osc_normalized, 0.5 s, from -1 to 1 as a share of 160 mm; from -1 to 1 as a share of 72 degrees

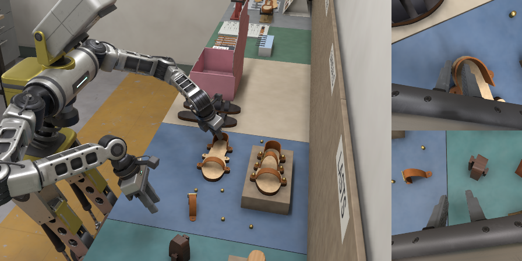R 439 -288 135, 49 9 -87, 17 -98 0, 33. L 522 257 40, 28 38 -88, 80 -61 -1, 20. Base. Camera 743 -1198 965, -18 83 -53, 97 22 2

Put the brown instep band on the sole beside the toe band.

[0.000, 0.000, 0.000, 0.000, 0.000, 0.000, 0.40, -0.001, -0.042, 0.164, 0.000, 0.000, -0.067, 0.64, 0.000, 0.000, 0.000]
